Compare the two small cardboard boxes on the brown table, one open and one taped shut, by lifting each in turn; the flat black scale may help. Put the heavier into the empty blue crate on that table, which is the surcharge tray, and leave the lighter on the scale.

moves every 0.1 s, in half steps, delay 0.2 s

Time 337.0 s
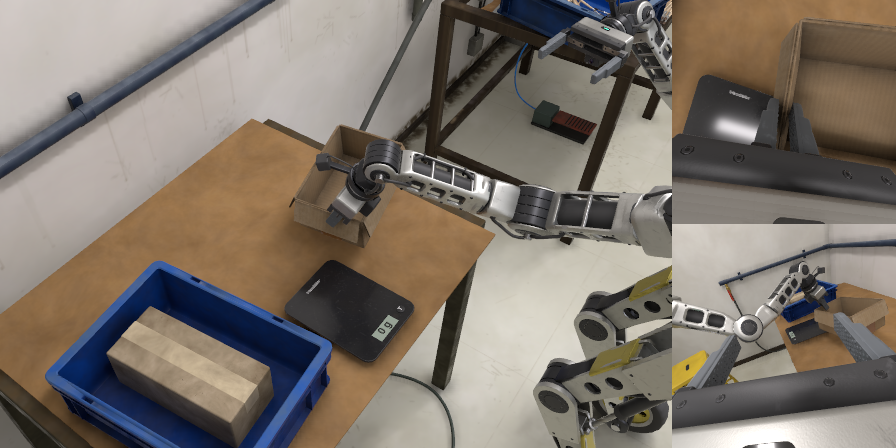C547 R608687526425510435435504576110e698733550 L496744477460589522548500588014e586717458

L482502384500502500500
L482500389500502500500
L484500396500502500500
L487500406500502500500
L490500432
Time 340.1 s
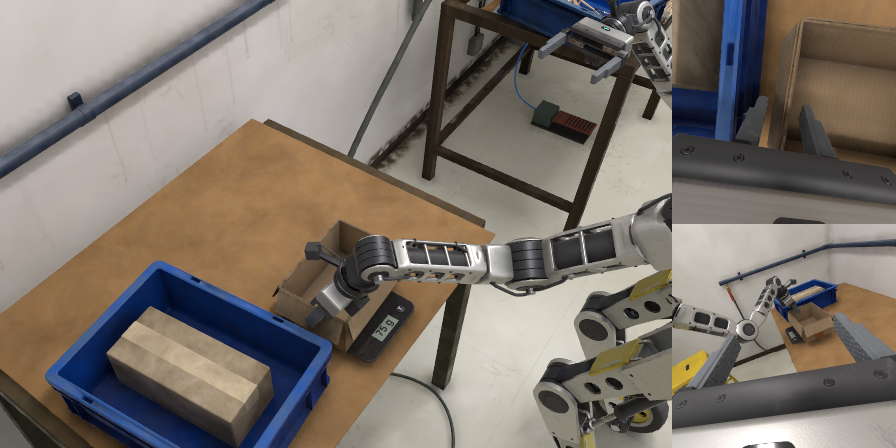C547 R608687526425510435435504576110e698733550 L489755431455589513557517580038e581728438

L529426491500500500529
L525416493e484482503
L521410494499500498525e475476501
L517412495e471470502
L513424496500500500508
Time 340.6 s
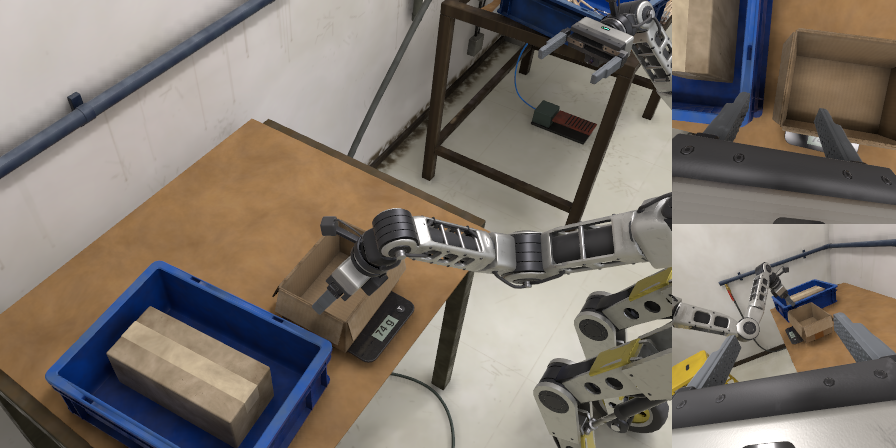C547 R608687526425510435435504576110e698733550 L496736429455588512557518581092e580726440

L510444497
L506466498
L502486499
hold
hold
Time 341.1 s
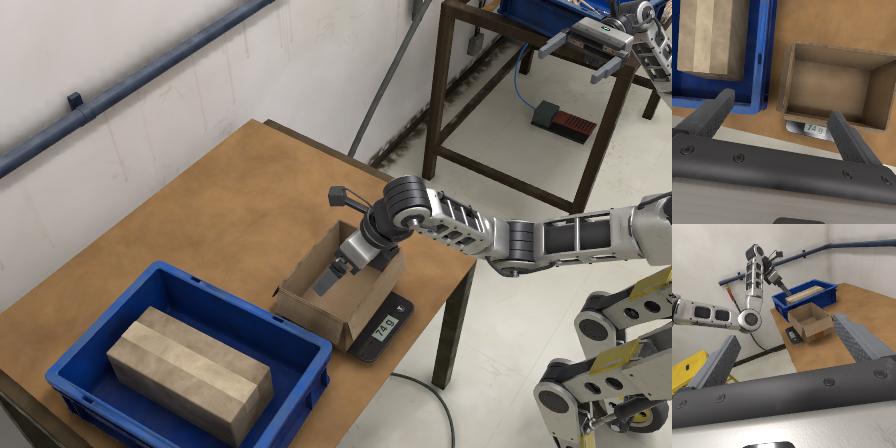C547 R608687526425510435435504576110e698733550 L499720428455588512557518581109e575720441

hold
hold
hold
hold
hold
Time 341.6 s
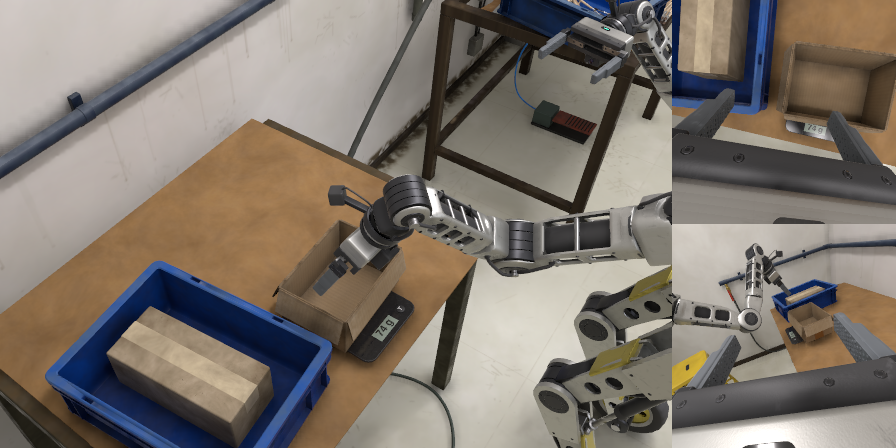C547 R608687526425510435435504576110e698733550 L499720428455588512557518581109e574719441

hold
hold
hold
hold
hold
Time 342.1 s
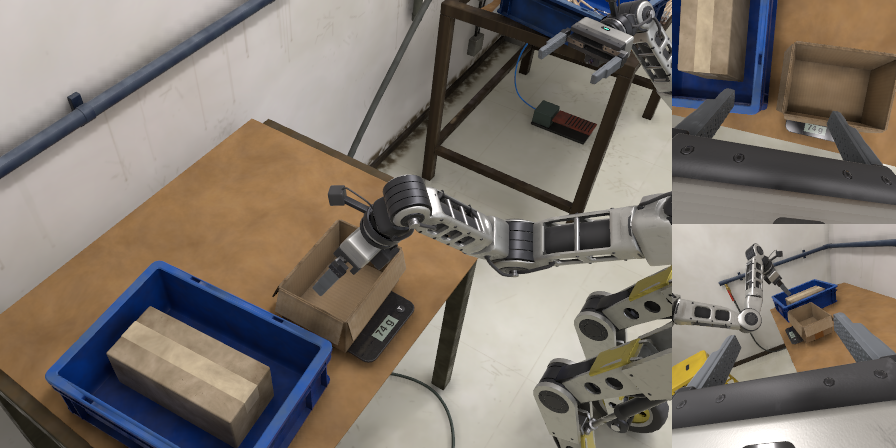C547 R608687526425510435435504576110e698733550 L499720428455588512557518581109e574719441

done
